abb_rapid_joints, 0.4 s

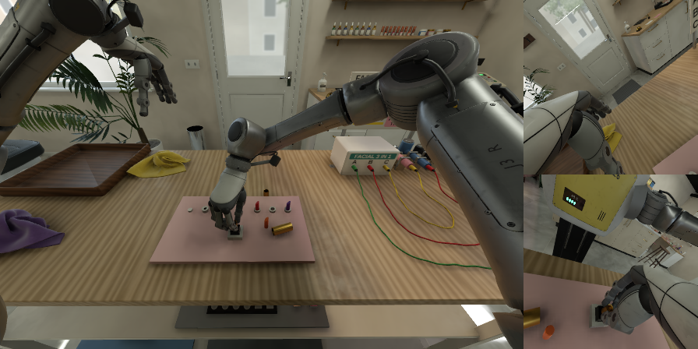R joints 114 28 -114 89 -16 63 71, 450 96 64, 0 -2 -100, -89 45 -1, 7, tips 17 38 134, 26 61 136, 6 61 135, -11 55 131. L joints 79 68 -28 113 79 -108 56, 608 294 330, 0 0 -100, -100 0 0, 104, tips 9 10 133, 25 -112 135, 7 -113 135, -11 -113 131. Torso joints 586. Camera 144 6 450, 81 4 -59, 5 -100 0
T_ROB_R: MoveAbsJ [114.2,27.7,-114.4,88.8,-15.7,62.7,71.0], vmax, fine, tool0;
T_ROB_R: g_MoveTo 6.6;
T_ROB_R: Set_thumb [16.5,38.4,134.0];
T_ROB_R: Set_index [26.4,61.3,135.8];
T_ROB_R: Set_middle [6.2,61.1,135.2];
T_ROB_R: Set_ring [-11.1,55.1,131.2];
T_ROB_L: MoveAbsJ [79.0,68.0,-28.4,113.2,79.3,-107.9,55.5], vmax, fine, tool0;
T_ROB_L: g_MoveTo 103.7;
T_ROB_L: Set_thumb [8.8,9.9,133.1];
T_ROB_L: Set_index [24.9,-112.5,134.8];
T_ROB_L: Set_middle [6.5,-112.6,135.3];
T_ROB_L: Set_ring [-11.4,-113.2,131.3];
Set_torso [585.7];

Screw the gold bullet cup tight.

T_ROB_R: MoveAbsJ [121.2,37.8,-123.1,112.2,-8.9,18.2,107.0], vmax, fine, tool0;
T_ROB_R: g_MoveTo 0.0;
T_ROB_R: Set_thumb [17.5,50.1,130.3];
T_ROB_R: Set_index [23.9,53.3,133.0];
T_ROB_R: Set_middle [6.2,57.3,133.6];
T_ROB_L: MoveAbsJ [78.8,68.1,-28.4,113.2,79.2,-107.8,55.4], vmax, fine, tool0;
